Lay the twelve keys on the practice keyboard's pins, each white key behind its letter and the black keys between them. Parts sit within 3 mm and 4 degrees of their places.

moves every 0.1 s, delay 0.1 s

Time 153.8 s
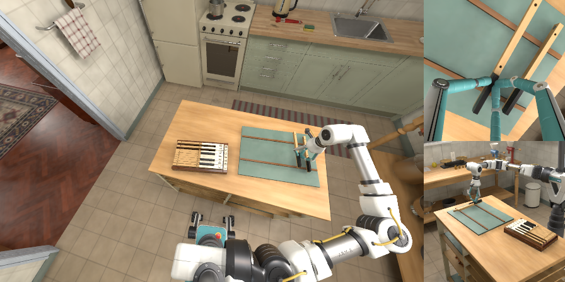C561 R627702337505599511598497483004t500488697i504505696m496505696e637644242

R461482503500488500500
R450488504500482500500e495494515
R441492505500477500500e493493519
R434496506500474500500e492494521
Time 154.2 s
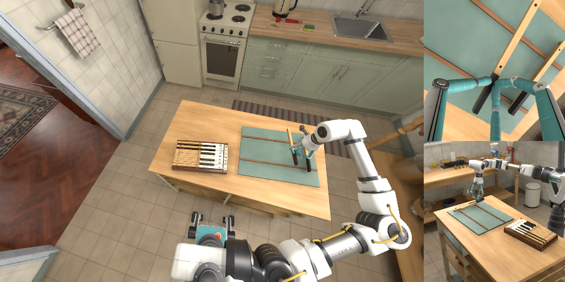C561 R613695339504599512600497497004t500488697i504505696m496505696e635641247

R429498506500472500500e490494525
R427499506500471500500e488494528
R427499506500471501500
R427498507500471501500
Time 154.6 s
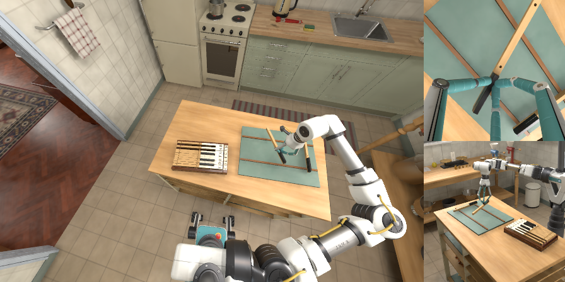C561 R591694341500599513596496529004t500488697i504505696m496505696e631638256

R427498507500470501500
R427499507500470500500
R426499506500470500500e475494538
R426498506501471501500
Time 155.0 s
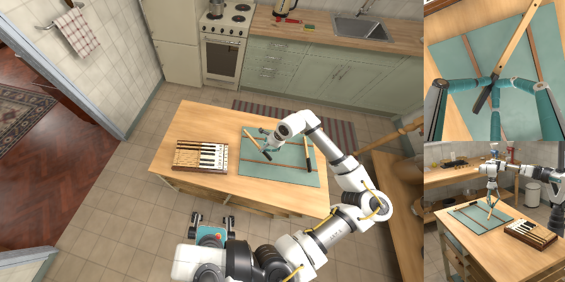C561 R570694343496599512583497555004t500488697i504505696m496505696e626637265

R427498506501471501500
R427499507500471501500
R427499507500471500500
R427499508500471500500e459498540
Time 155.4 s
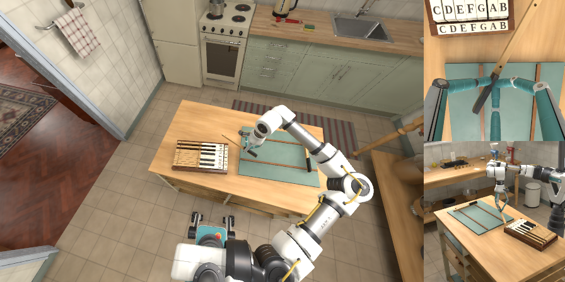C561 R546694346493599510560496580004t500488697i504505696m496505696e616635279

R426498507500471501500e456497538
R426499507500472501500
R426499507501475501500
R427499507501479500500
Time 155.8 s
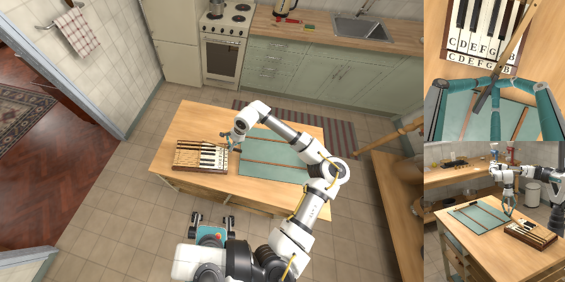C561 R522694348490599506531497595004t500488697i504505696m496505696e602634293

R428500506501484500500
R432502506500490500500
R438505505
R452510504501498501500
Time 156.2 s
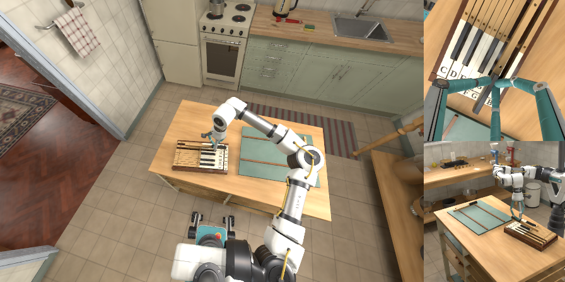C561 R499695351489599504511497599004t500488697i504505696m496505696e584634303

R467513502501499501500
R482512501
R492508500
R497504499
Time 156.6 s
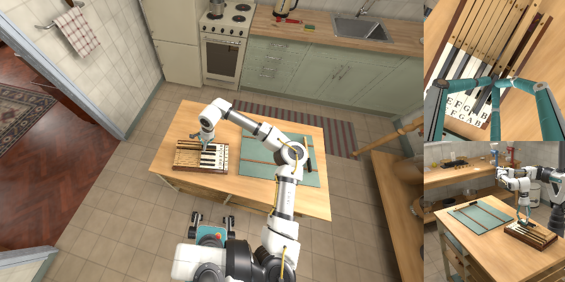C561 R487699352488599504509497600004t500488697i504505696m496505696e574635307

hold
hold
hold
hold
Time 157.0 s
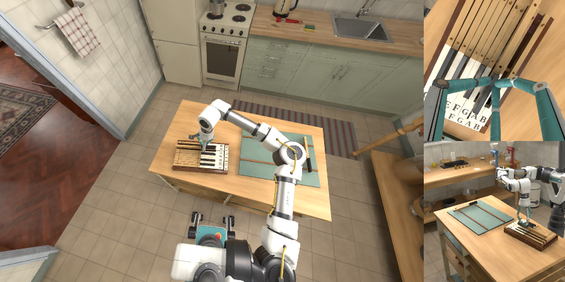C561 R486700352488599505509497600004t500488697i504505696m496505696e574636308

R500501499
R500503499e501500500
R500505500501501501500
R500505500
R500505499
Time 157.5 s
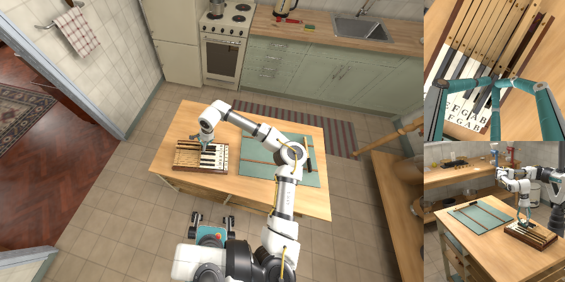C561 R487701352488599505510496599004t500488697i504505696m496505696e574636307

R499505499500500500500
R499506499
R498506499
R499507499
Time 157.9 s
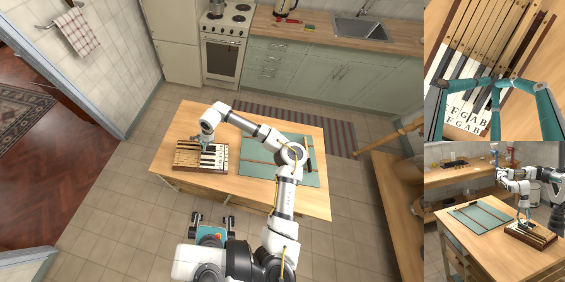C561 R487703352487599505510496599004t500488697i504505696m496505696e575637307

R499506499
R499505499
R499504499
R499503499
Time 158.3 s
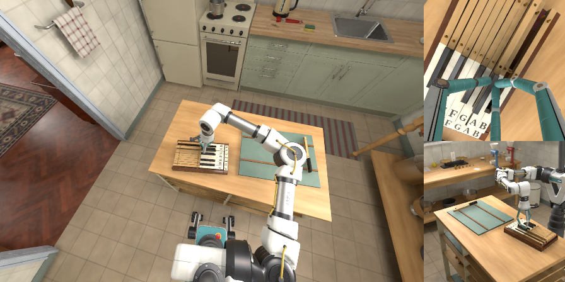C561 R486705352487599505510496599004t500488697i504505696m496505696e575638307

R499503500
R499504500
R499505499
R499505498
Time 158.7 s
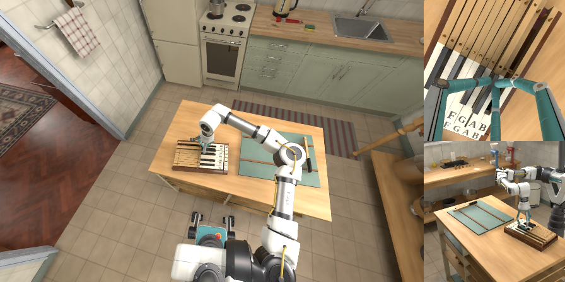C561 R487707352487599505510496599004t500488697i504505696m496505696e575639308

R499505498
R499505499
R499504499
hold
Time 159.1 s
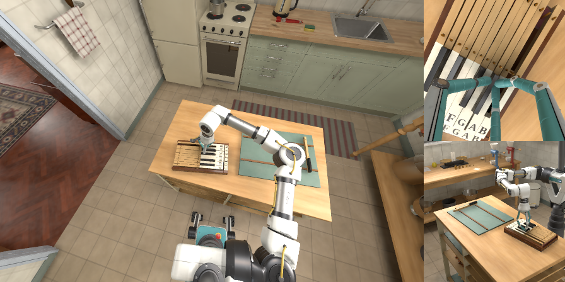C561 R487709352487599505510496599004t500488697i504505696m496505696e575640308

hold
hold
R499499499t500520493i481486490m519486490
R499500499t500508497i492494496m508494496
Rt500499500i501500500m499500500
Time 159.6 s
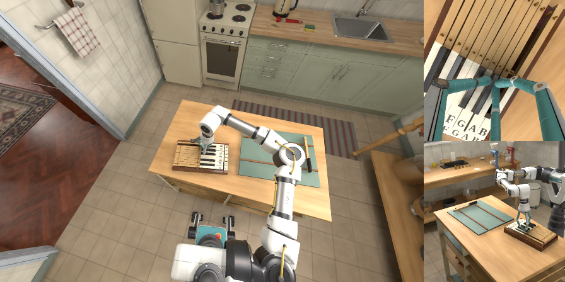C561 R487710352487599505510496599004t500488697i504505696m496505696e575640308

R499499499t500499500m499501500
R499497499t500499500i501501500m499501500
R499495499t500499500i501500500m499500500
R500486499i501500500
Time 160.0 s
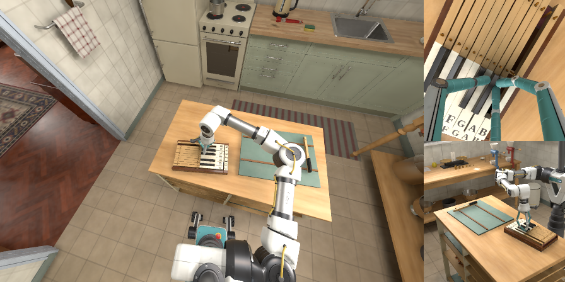C561 R487709352487599505510496599010t500485698i506507697m494507697e575640308

R501478499t500498500i502501500m499501500
R508474498i504502500m496502500
R517475497500502499500t500498501i507503502m493503502
R531480496500505499500t500498501i507502502m492502502
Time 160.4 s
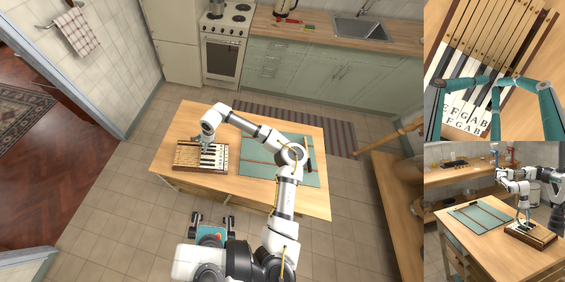C561 R488703352487599505510496599014t500483698i509508697m491508697e576638307

R544485494500508499500t500498501i506501502m494501502
R556491492499513499500i504501501
R564495491499517499500t500499501m498501501e551497474
R569498491499521498500
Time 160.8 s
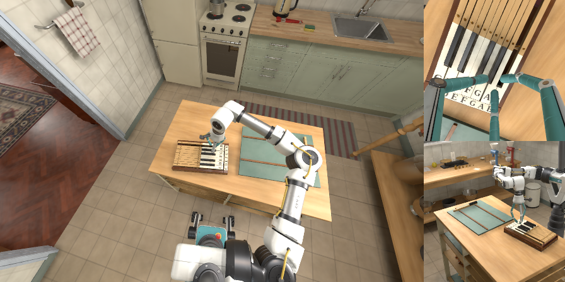C561 R506699350489599507523496597025t500481699i516510699m484510699e590635300

R571498490498524498500
R571499490498526498500
R571499490498527498500
R571499491498527498500
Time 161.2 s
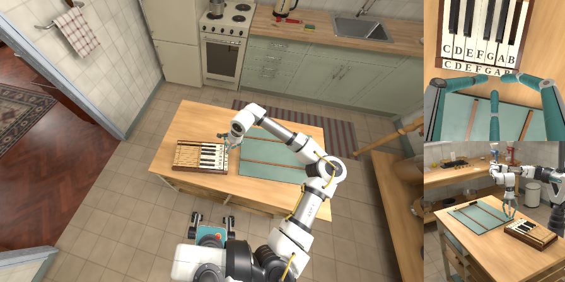C561 R526698347492599507546497589026t500480700i517510699m483510699e603635292

R571498491498527498500e540502462
R571499491498527498500e537501461
R571498491498527498500
R571499491498528498500
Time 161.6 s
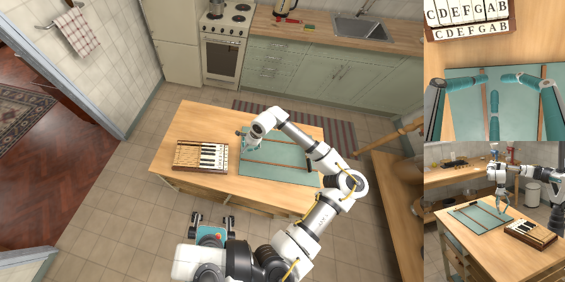C561 R550699345496600507570498571026t500481700i517510699m483510699e616635280

R572499491497528499500
R572499491497527499500
R572498491498527499500
R571498491498527499500e520504466
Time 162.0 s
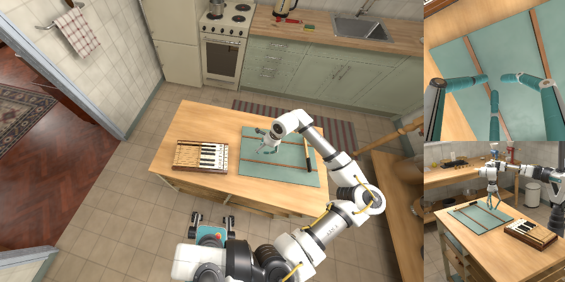C561 R574699342498600505589499546026t500481700i517510699m483510699e625638268

R571498491498527499500
R572498491498527499500
R572499491498527499500
R572499491498526500500
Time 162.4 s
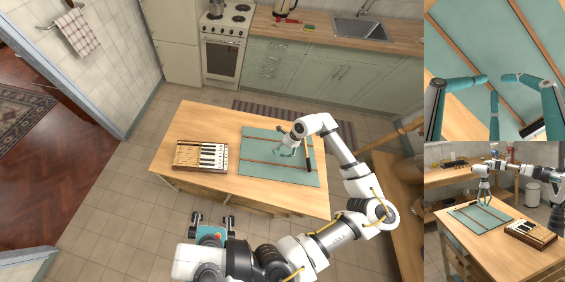C561 R598699340500600503599500517026t500481700i517510699m483510699e631639257

R572499491498524500500
R572498491498520500500
R572499491499515500500
R570500491499510499500e504500489
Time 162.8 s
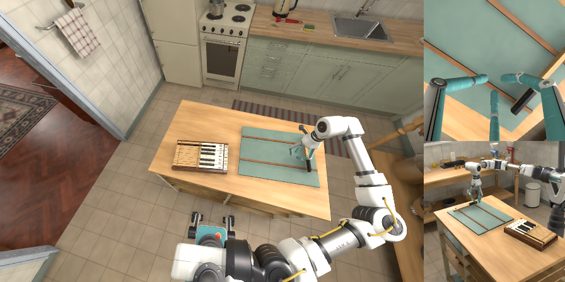C561 R622699337499600501600501490026t500481700i517510699m483510699e635642250

R566502491500506499500
R554505492500503499500
R540508494
R523508496
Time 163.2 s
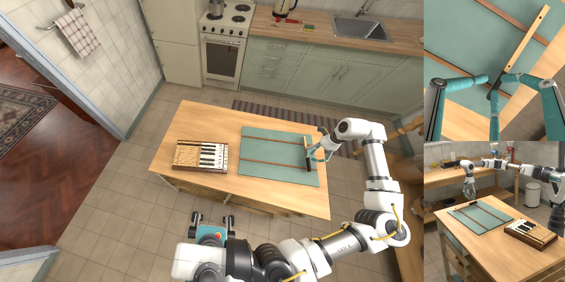C561 R642701335499600500599501483026t500481700i517510699m483510699e636642247

R510505498
R502502499
hold
hold
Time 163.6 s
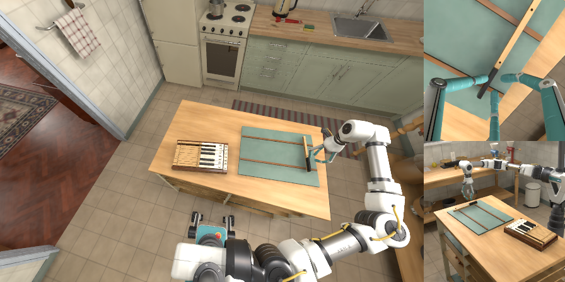C561 R647703335500600500599500483026t500481700i517510699m483510699e636643246

hold
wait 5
R498504498
R499511498
R499519497
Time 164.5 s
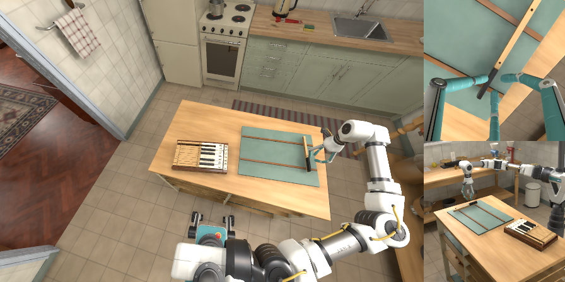C561 R647703335500600500599500483026t500481700i517510699m483510699e636643246

R499523498
R499522498
R498518499t500503500i498499500m502498500
R499510499t500506500i494496500m504497500
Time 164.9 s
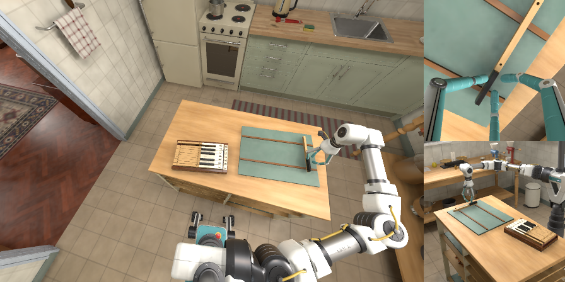C561 R647711334500600500599500483026t500481700i517510699m483510699e636645245

Ri492495500
R499500499t500506500i496498500m504498500
Rt500501500i501500500m504498500
Rm504497500
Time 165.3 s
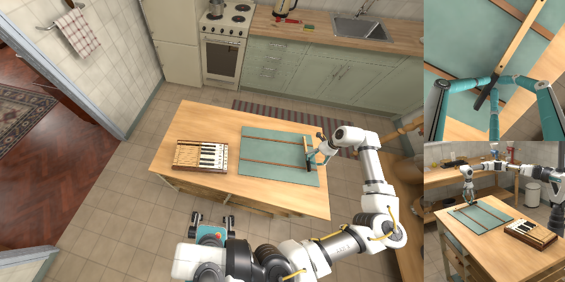C561 R647713334500600500599500483015t500486700i510507700m487507699e637646245

Rt500510496i487491495m510493495
Rt500521492i476485489m521487489
R498496499501500499500t500528488i468481484m529482484
R498485498505500497500i475482486m524483487
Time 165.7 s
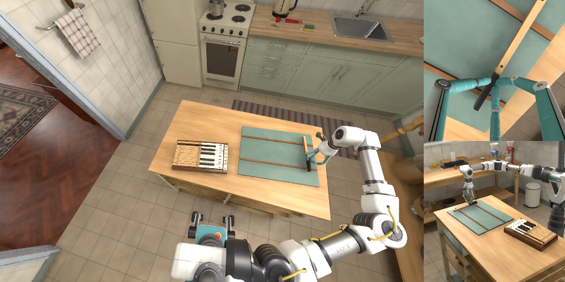C561 R647714334500600500599500483005t500488699i504506697m495506697e637646244

R497472497510500496500i475482485m524483486
R496462497511501495500
R493459497508500496500
R484463500504499498500
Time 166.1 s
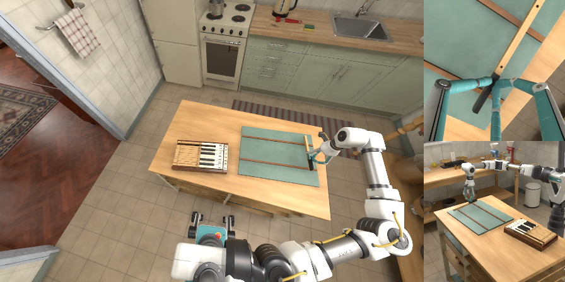C561 R646707334504600508598498483004t500489698i503506697m496506697e638646239

R474469503502496499500
R462477505501493500500
R452483506500489500500
R442490508500484500500e497493513
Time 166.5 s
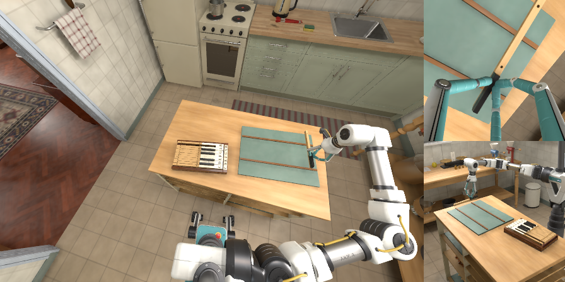C561 R640697335505599512599496486004t500489698i503506697m496506697e638644239

R434495509500479500500
R429497510500476500500
R426498510500474501500
R425498510500474501500
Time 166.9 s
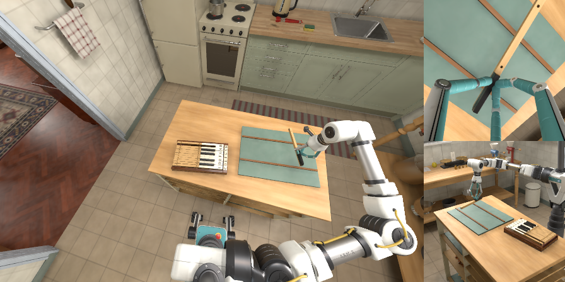C561 R620694338503599513600496507004t500489698i503506697m496506697e636641243

R426499510500473501500
R426499510500473500500e487493531
R426499510500473500500e484491534
R425498510500473501500
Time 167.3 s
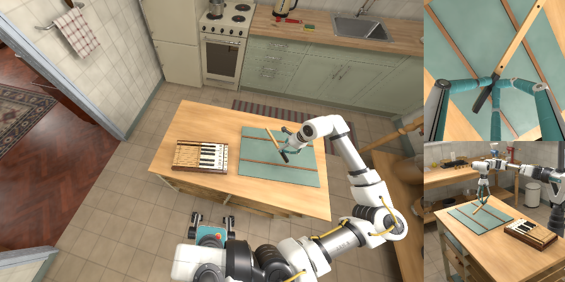C561 R596694341499599513593496536004t500489698i503506697m496506697e633639252

R425499510500473501500
R426499510500473501500
R426499511500473500500
R425498510500474500500e470495542
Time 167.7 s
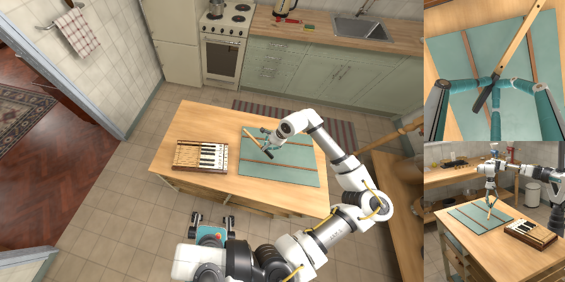C561 R569694346494599512575497566004t500489698i503506697m496506697e624636269

R425499510500474501500e467493541
R425499511500474501500
R426498511501473501500
R425499510501473501500
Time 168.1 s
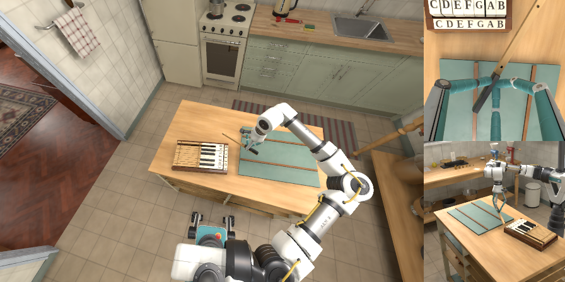C561 R548694349492599509556497583004t500489698i503506697m496506697e616634280

R426499511501474500500
R426499511500476500500
R425499511500478500500
R425499511500482501500e444497533
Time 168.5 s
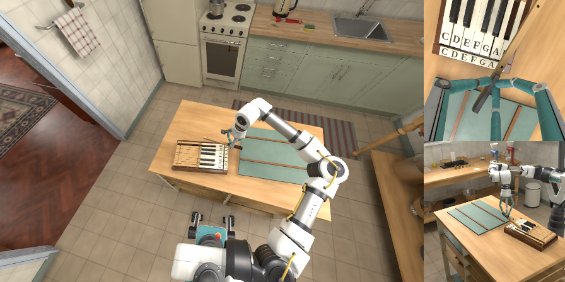C561 R524694353489599507529497596004t500489698i503506697m496506697e600633294

R426499510501486501500e444498529
R430501509501491501500e445499525
R437505508
R451510506501498500500
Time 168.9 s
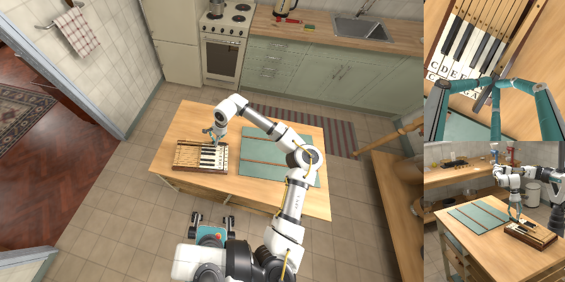C561 R500694356488599504511497599004t500489698i503506697m496506697e582632304

R466514504
R482512502
R492508500
R497503499
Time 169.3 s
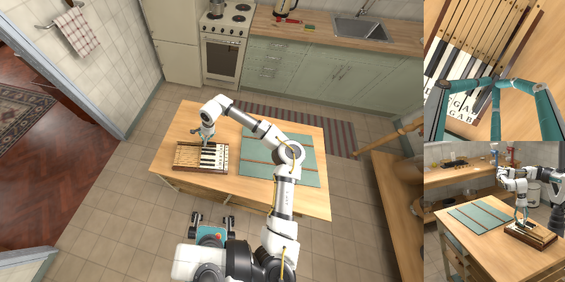C561 R487698358488599504509497600004t500489698i503506697m496506697e571634308

hold
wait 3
R499499499
hold
R500500499
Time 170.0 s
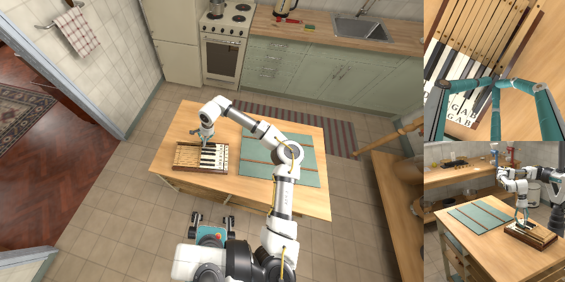C561 R487699358488599505510496599004t500489698i503506697m496506697e571634308

hold
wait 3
R499500499
R499502499500499500500
R500504499500498499500
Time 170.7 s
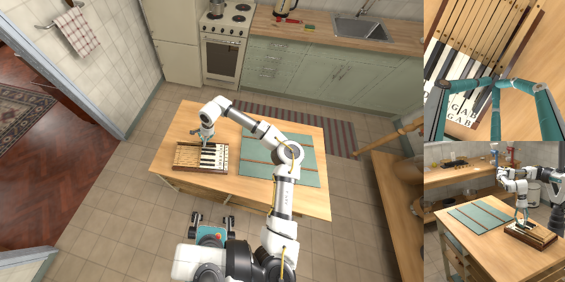C561 R487700358488599505510496599004t500489698i503506697m496506697e571635308

R500505499
R500505499
R499505499
R499506499
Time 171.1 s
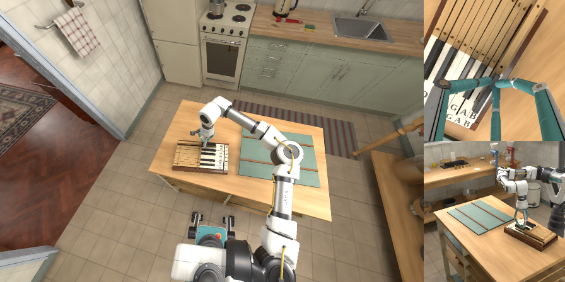C561 R487702358489599504508497600004t500489698i503506697m496506697e571636308

R499506499
R499506499
R499506499
R499505499
